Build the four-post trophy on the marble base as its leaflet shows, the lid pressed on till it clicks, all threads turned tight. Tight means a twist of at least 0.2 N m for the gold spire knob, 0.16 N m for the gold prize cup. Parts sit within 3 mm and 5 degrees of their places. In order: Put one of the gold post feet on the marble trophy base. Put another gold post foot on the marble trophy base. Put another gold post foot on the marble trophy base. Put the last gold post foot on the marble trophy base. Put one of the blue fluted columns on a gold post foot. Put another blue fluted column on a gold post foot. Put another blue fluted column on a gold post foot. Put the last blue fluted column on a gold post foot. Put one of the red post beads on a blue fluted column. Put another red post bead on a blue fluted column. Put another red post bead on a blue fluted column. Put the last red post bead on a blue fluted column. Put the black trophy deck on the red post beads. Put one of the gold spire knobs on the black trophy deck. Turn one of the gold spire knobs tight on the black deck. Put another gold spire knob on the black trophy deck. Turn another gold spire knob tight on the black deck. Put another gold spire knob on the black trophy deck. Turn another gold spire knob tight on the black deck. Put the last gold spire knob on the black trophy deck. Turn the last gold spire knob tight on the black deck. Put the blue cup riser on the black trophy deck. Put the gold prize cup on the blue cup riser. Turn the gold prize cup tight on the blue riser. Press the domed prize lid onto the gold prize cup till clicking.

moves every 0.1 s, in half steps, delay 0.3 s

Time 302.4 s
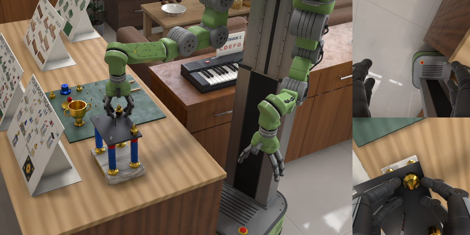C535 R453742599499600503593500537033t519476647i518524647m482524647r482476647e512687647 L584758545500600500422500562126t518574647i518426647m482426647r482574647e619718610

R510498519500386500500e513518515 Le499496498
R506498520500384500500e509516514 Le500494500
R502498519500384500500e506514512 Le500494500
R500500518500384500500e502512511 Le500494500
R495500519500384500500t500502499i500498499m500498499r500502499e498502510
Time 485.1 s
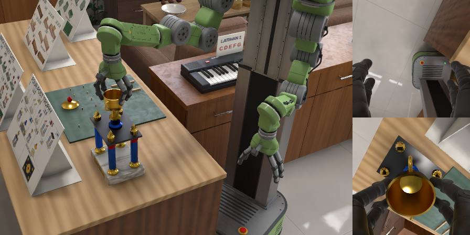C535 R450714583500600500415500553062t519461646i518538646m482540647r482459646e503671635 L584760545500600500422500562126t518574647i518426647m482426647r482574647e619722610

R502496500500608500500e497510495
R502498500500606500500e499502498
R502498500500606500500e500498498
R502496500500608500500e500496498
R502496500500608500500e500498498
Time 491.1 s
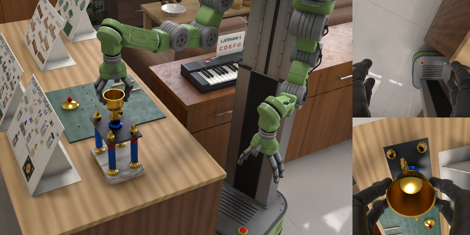C535 R450714582500600500405500470060t519462646i518538646m482540646r482459646e502676634 L584760545500600500422500562126t518574647i518426647m482426647r482574647e619722610

R501498502500506500500i500488498m500486498r500514498
R501498502500510500500
hold
hold
Rt500509499i500487498m500485498r500515498
Rt500510499m500484498r500516498
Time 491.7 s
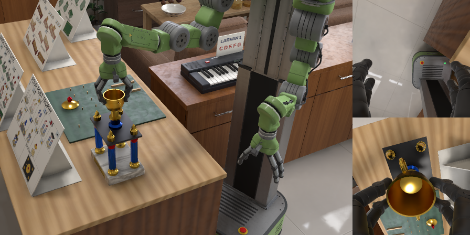C535 R450714582500600500404500473061t519461646i518538646m482540646r482460646e502676634 L584760545500600500422500562126t518574647i518426647m482426647r482574647e619722610

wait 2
Rt500505499i500493499m500492499r500508499
Rt500499500i500499500m500499500r500500501
Ri500501500m500501500r500499500
Rt500499500i500502500m500502500r500498500
Rt500498500i500502500m500502500r500498500
Rt500497500i500503500m500503500r500498500
Rt500492500i500510500m500508500r500492500
Rt500490500i500512500m500509500r500491500
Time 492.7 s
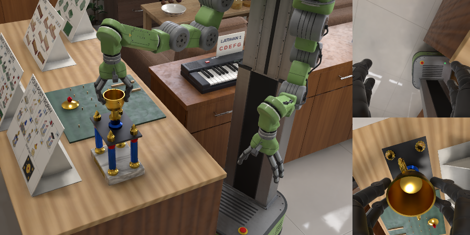C535 R450714582500600500403500475065t519459646i518540646m482542646r482457647e502676634 L584760545500600500422500562126t518574647i518426647m482426647r482574647e619722610

Ri500509500r500493500
hold
hold
hold
hold
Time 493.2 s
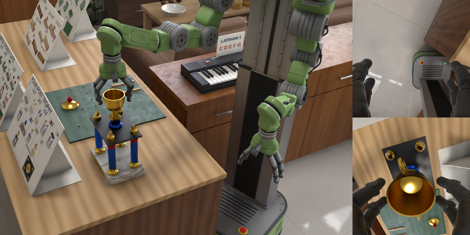C535 R450714582500600500403500475088t519448646i518551646m482551646r482448647e502676634 L584760545500600500422500562126t518574647i518426647m482426647r482574647e619722610

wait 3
R501470502500498502500t499509500i500494500m500494500r500505500
R498446510500494502500t499514500i500488500m500488500r500511500
R485454540499484504500t500513500i500487500m500488500r500512500e501462521
R471478573501476506500i500488500m500488500r500512500e505480542 Le500500498
R462496592502472509500i500488500m500488500r500512500
R457508597504472509500t500507500i500488500m500488500r500512500
R455514596504472507500t500511500i500489500m500489500r500512500e498524543
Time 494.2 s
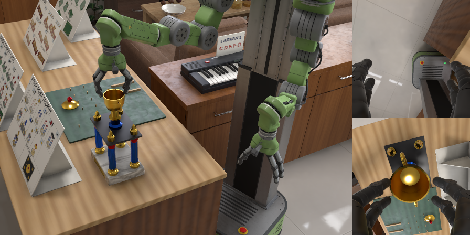C535 R447706588498600500406498467063t518461646i518540646m482541646r482458647e503670639 L584760545500600500422500563126t518574647i518426647m482426647r482574647e619722610

R455518594504474507500t500511500i500495500m500495500r500505500
R454520592506474508500t500505500i500496500m500496500r500505500
R452522590506472510500e492528535
R451528587506472510500t500504499i500492498m500492498r500509498e490536533 Le499502498
R451530585506474508500t500502500i500499500m500499500r500501500
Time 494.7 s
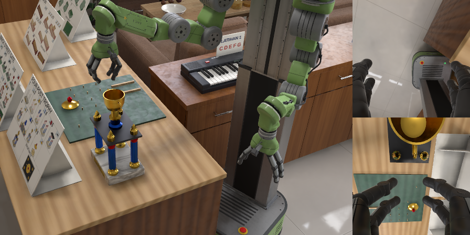C535 R435709614490599501418492443038t519473646i518527646m482527647r482473647e503675652 L583760545500600500422500562126t518574647i518426647m482426647r482574647e618722610

R448532582506474508500t500504499i500494499m500494499r500506498
R446538582506472510500t500499501i500503501m500503501r500497501
R447542578506472510500
R445544576508474510500r500496501
R444546573508476510500
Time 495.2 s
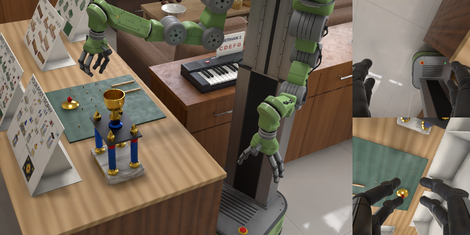C535 R420718637482598502437490423029t519476646i518521646m482522646r482479646e499684661 L583760546500600500422500562126t518574647i518426647m482426647r482574647e618723609

R445548569508476508500e478512526
R443552567508476508500
R442554564508476510500
R442558563506476510500
R443558561508476510500
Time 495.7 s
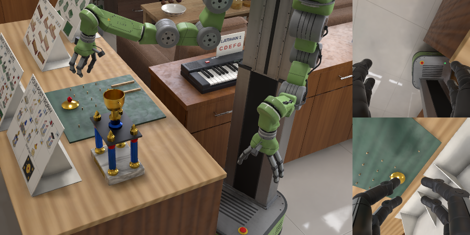C535 R404731658475597503458492410034t519475647i518524646m482525646r482475647e493688668 L583760546500600500422500562126t518574647i518426647m482426647r482574647e618722610

R445560559508478508500
R448564556508480508500
R455574545506482508500
R468582534504486507500
R483572521503492507500e484508509
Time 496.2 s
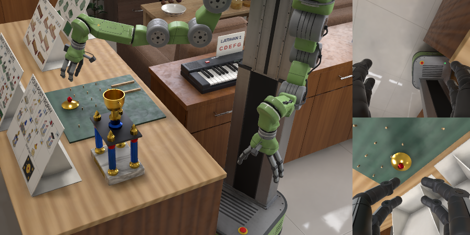C535 R387748675469595504480497402034t519475647i518524646m482525647r482475647e483691674 L583760546500600500422500562126t518574647i518426647m482426647r482574647e618722610

R494554507e491504502
R500528500e496504499
Re500508498 Le499498498
hold
hold
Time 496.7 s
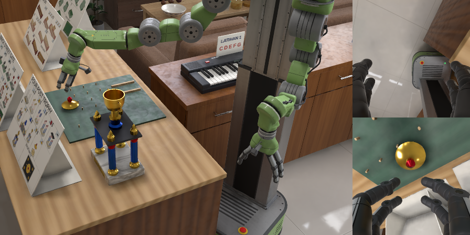C535 R380767681465594504489500401034t519475647i518524646m482525647r482475647e478693677 L583760546500600500422500562126t518574647i518426647m482426647r482574647e618723609

hold
hold
hold
R502496499
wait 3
R504520501
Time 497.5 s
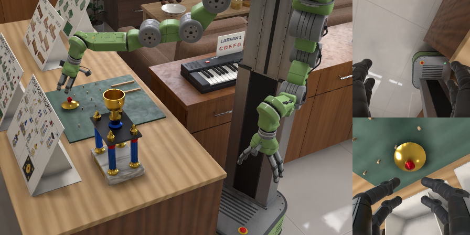C535 R380767681464593504488500401034t519475647i518524646m482525647r482475647e478694677 L583760546500600500422500562126t518574647i518426647m482426647r482574647e618722610

R503542503t500502500i500499500m500498500r500502500
R503548503t500505498i500494498m500494498r500507498
R502544500t500502500i500499500m500498500r500502500
R502536500
R504522501
R506510501
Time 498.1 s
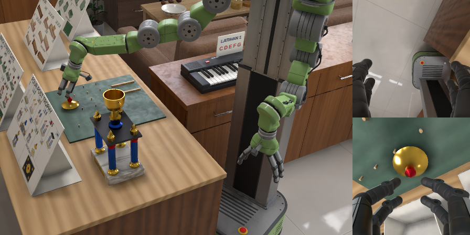C535 R380776681465594504488500401028t519478646i518522646m482522646r482479646e476695677 L583760546500600500422500562126t518574647i518426647m482426647r482574647e618722610

Rr500499500 L504500501
R502496500
hold
hold
R502498500
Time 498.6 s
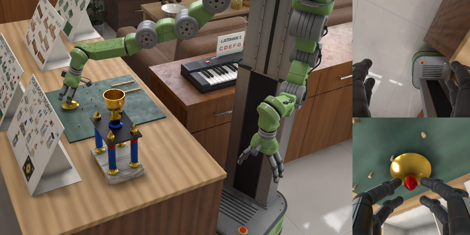C535 R380781681464593504488500401030t519477647i518523646m482523646r482477647e475695677 L584760546500600500422500562126t518574647i518426647m482426647r482574647e618722610

Rt500503500i500498500m500498500r500503500
Rt500506500i500496500m500495500r500505500
Ri500496500r500505500
Rt500506500i500496500m500495500r500505500
Rt500506500i500496500m500495500r500505500
Rt500501500i500495500m500495500r500505500
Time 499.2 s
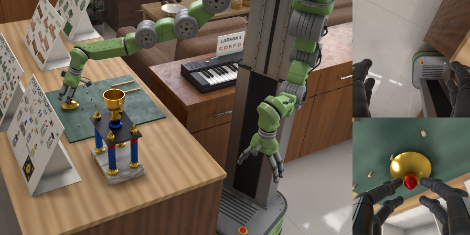C535 R380781681464593504488500401024t519481647i518521646m482520646r482480647e475695677 L583760546500600500422500562126t518574647i518426647m482426647r482574647e618722610

Ri500501500m500495500r500505500
Rm500495500r500505500
R502498500i500501499m500495500r500505500
Rm500495500r500505500
Rm500495500r500505500
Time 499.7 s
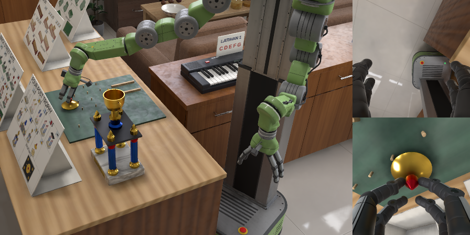C535 R380781681464593504488500401020t519483647i518519647m482513647r482487647e475695677 L583760546500600500422500562126t518574647i518426647m482426647r482574647e618722610

Rm500495500r500505500
Rt500506498i500494498m500495497r500506497
Rt500514495i500482494m500484491r500517491
Rt500521490i500471487m500474483r500527483
Rt500522489i500469485m500472482r500528482
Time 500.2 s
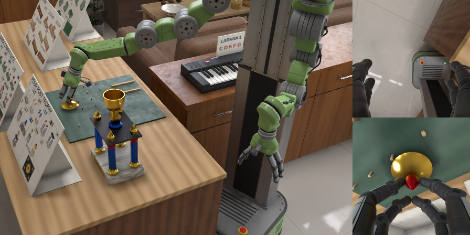C535 R380781681464593504488500401021t519484647i518520646m482507647r482493647e475695677 L583760546500600500422500562126t518574647i518426647m482426647r482574647e618722610

Rt500522489i500469485m500471483r500528482
Rm500472483r500528482
hold
hold
hold
hold
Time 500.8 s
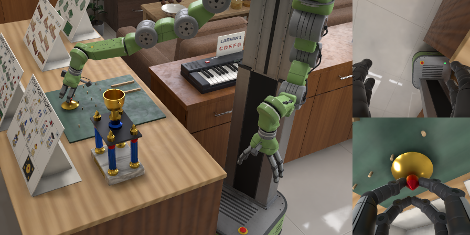C535 R380781681464593504488500401016t519487646i518518646m482505645r482495645e475695677 L583760546500600500422500562126t518574647i518426647m482426647r482574647e618722610

hold
R504496501
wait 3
R504476499
R505452497500498500500
R509434488500494500500
R514424475502490499500
R522420458500486498500
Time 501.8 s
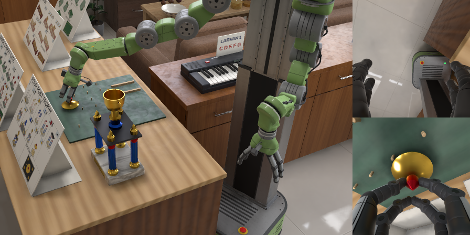C535 R380778681464593504489500401016t519487646i518518646m482505645r482495645e477696677 L583760546500600500422500562126t518574647i518426647m482426647r482574647e618722610

R530418443500486498500e527486480
R533418438501486496500
R533416436501486496500
R535418438500486498500
R533418438499486498500
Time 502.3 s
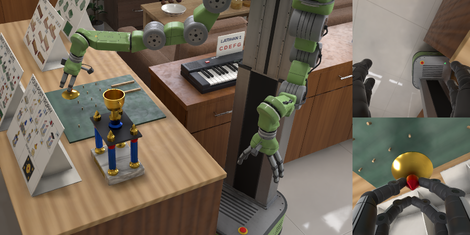C535 R385757671465594501499500400016t519487646i518518646m482505645r482495645e485694672 L583760546500600500422500562126t518574647i518426647m482426647r482574647e619722610

R536420434499486496500
R536420434501486496500
R538422433500484498500
R541424431500482498500e516466477 Le500502498
R543426430500482498500e514462476 Le499504498
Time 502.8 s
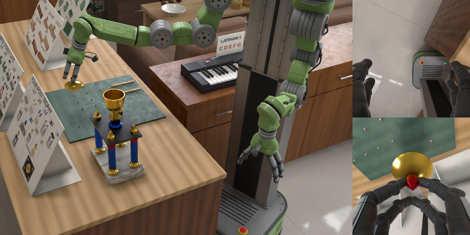C535 R394735654467594497512501401016t519487646i518518646m482505645r482495645e491689666 L583760546500600500422500562126t518574647i518426647m482426647r482574647e619722610

R545428428499482498500
R547434429499482498500
R548436427500482498500
R550438425500480498500
R553442424500480500500
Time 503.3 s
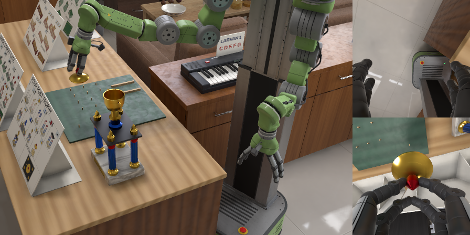C535 R406715634468594491528500404016t519487646i518518646m482505645r482495645e496681660 L584760546500600500422500562126t518574647i518426647m482426647r482574647e618722610

R557448423498480500500e507492469
R559452421499478498500e508496467
R561458422500478500500
R563466422500478500500e516494469
R568474421498476500500
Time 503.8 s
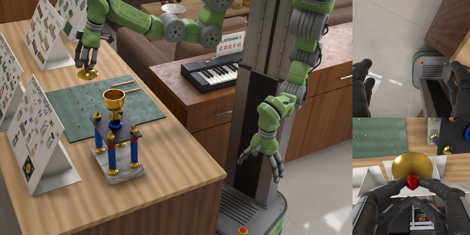C535 R420700614470594485545500411016t519487646i518518646m482505645r482495645e500677652 L584760545500600500422500562126t518574647i518426647m482426647r482574647e618723610

R568480421498476501500
R568488421498476501500
R567496425498478501500
R552512446498484501500
R532524468500490502500
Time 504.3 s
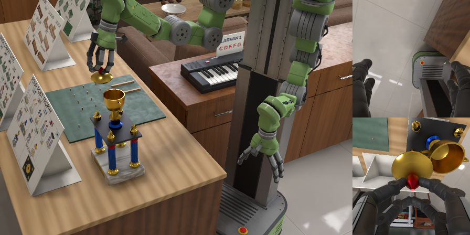C535 R437693591473594479564501423016t519487646i518518646m482505645r482495645e506676644 L584760545500600500422500562126t518574647i518426647m482426647r482574647e618723610

R513518487
R505508497498498500500
hold
hold
hold
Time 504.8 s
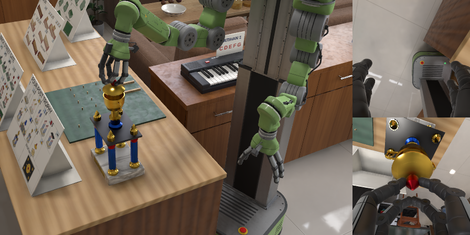C535 R447696580474593475572502430016t519487646i518518646m482505645r482495645e509679642 L584760545500600500422500562126t518574647i518426647m482426647r482574647e618723610

R501496502
Ri501468484
R499498504
hold
hold
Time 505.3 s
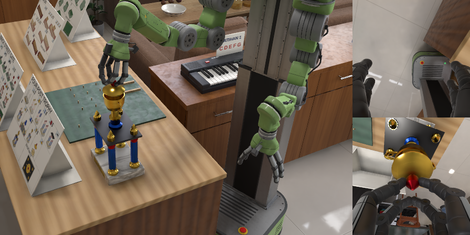C535 R447696580474593475572501430016t519487646i518518646m482505645r482495645e509679642 L584760545500600500422500562126t518574647i518426647m482426647r482574647e618723610

hold
R503500503
R503504503
R503508503
R503510503
R502510500
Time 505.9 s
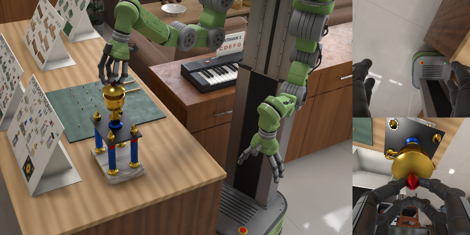C535 R447697581474593475572501430016t519487646i518518646m482505645r482495645e509680642 L584760545500600500422500562126t518574647i518426647m482426647r482574647e618723610

R502510500
R501510502
R501510502
R501508502
R501508502
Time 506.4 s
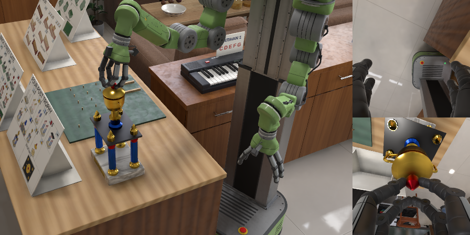C535 R447700581474593475572501430016t519487646i518518646m482505645r482495645e510682642 L584760545500600500422500562126t518574647i518426647m482426647r482574647e618723610

R501510502
R501514502
R502518500
R502522500
R501524502
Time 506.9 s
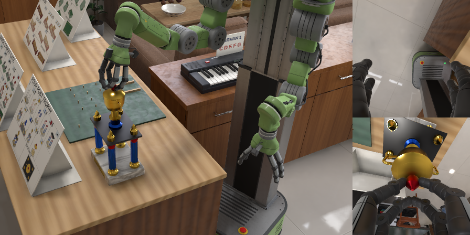C535 R447701581474593474572501430015t519487646i518518645m482505645r482495645e510683643 L584760546500600500422500562126t518574647i518426647m482426647r482574647e618723610

R501528502
R500500502500500500500i500469485
hold
R500502502500500500500
R501502502
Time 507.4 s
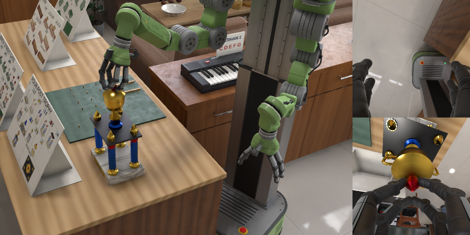C535 R447702581474593474572501430015t518487646i518518645m482505645r482495645e510683643 L584760545500600500422500562126t518574647i518426647m482426647r482574647e618723609

hold
hold
R501496502
R501490502500500498500
R501490502
R501490502
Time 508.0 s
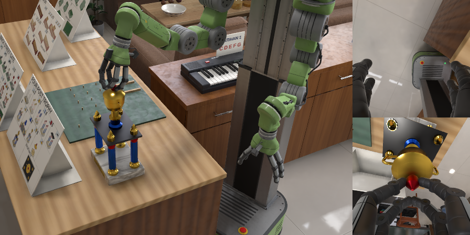C535 R447702581474593474572501430015t519487646i518518645m482505645r482495645e510683643 L584760545500600500422500562126t518574647i518426647m482426647r482574647e618723610

hold
hold
hold
R501494502
R503496503t499517492i500476489m500478487r500522487
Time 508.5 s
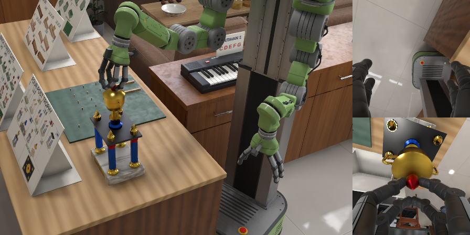C535 R447701580475593475572501430016t519487646i518518646m482505645r482495645e510683642 L584760545500600500422500562126t518574647i518426647m482426647r482574647e618723610

Rt500506498i500491498m500492497r500508497
Rt500499500i500501500m500501500r500499500
Rt500499500i500501500m500501500r500499500
Rt500498499i500501499m500501499r500499499
Rt500498499i500501499m500502499r500498499
Rt500495500i500505500m500507500r500493500
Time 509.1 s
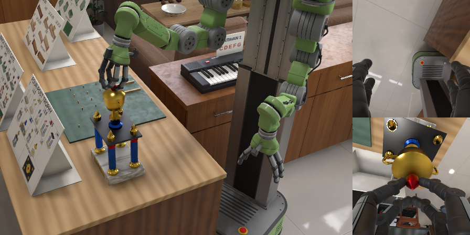C535 R447701581474593474572501430019t519485647i518520647m482507646r482493646e510683643 L584760545500600500422500562126t518574647i518426647m482426647r482574647e618723610

Rt500490500i500511500m500516501r500484501
Rt500493500i500509500m500515501r500485501
Rt500496500i500504500m500511501r500489501
Ri500499500
Ri500497500
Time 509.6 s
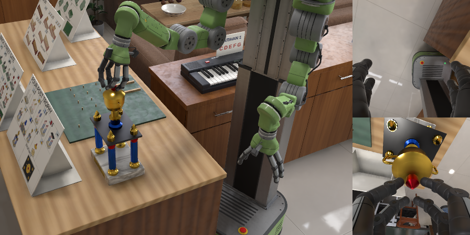C535 R447701581475593475572501430034t519477646i518527646m482517646r482483646e510683642 L584760545500600500422500562126t518574647i518426647m482426647r482574647e618723610

Ri500496500
Ri500497501m500501500r500499500
hold
hold
Ri500499500
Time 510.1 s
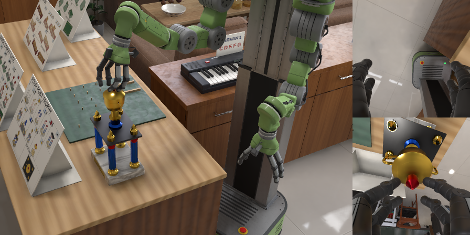C535 R447701581475593475572501430035t519475646i518526646m482524646r482476647e510683642 L584760545500600500422500562126t518574647i518426647m482426647r482574647e618723610

hold
R502500500
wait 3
R501478502t500498500i500502500m500502500r500498500
R501456504
R499442504
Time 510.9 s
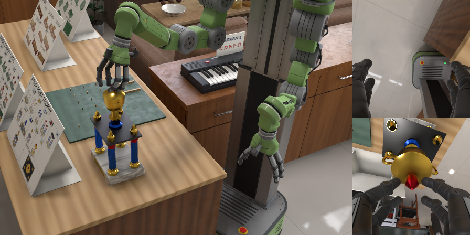C535 R447701580475593475572501430034t519475646i518525647m482525646r482475647e510683642 L584760545500600500422500562126t518574647i518426647m482426647r482574647e618723610

R496442509
R483450531498500501500
R466466556495500503500e482494523
R454478573493500504500e480506532
R448486580495500505500e475514535 Le499500498
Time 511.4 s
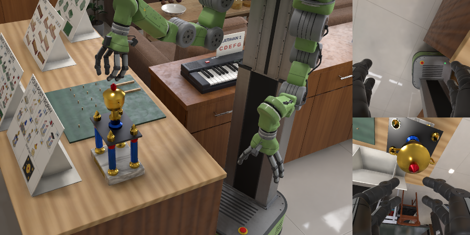C535 R445688583474593474572501430038t519473646i518527647m482527647r482473647e507674642 L584760545500600500422500562126t518574647i518426647m482426647r482574647e618723610

R448490582495500505500
R451490577495500505500
R461492561497500505500
R474494543
R488496524500500502500
